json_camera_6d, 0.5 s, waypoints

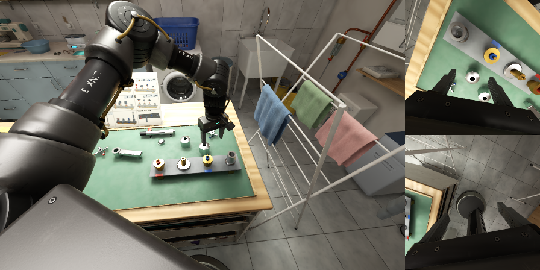R 394 184 274, 0 70 72, 64 55 -53, 110. L 42 15 681, 0 70 72, -90 31 -30, 74. Base. Camera 651, 0 -69 -72
{"right": {"position": [0.394, 0.184, 0.274], "rotation": [0.765, -0.461, 0.449, 0.643, 0.551, -0.532], "gripper": 0.110}, "left": {"position": [0.042, 0.015, 0.681], "rotation": [0.432, 0.648, -0.627, -0.902, 0.308, -0.303], "gripper": 0.074}, "base": [0.000, 0.000, 0.000]}

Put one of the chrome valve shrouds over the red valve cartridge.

{"right": {"position": [0.394, 0.184, 0.274], "rotation": [0.766, -0.461, 0.449, 0.643, 0.550, -0.532], "gripper": 0.110}, "left": {"position": [-0.088, 0.002, 0.787], "rotation": [0.595, 0.576, -0.560, -0.804, 0.426, -0.415], "gripper": 0.074}, "base": [0.000, 0.000, 0.000]}
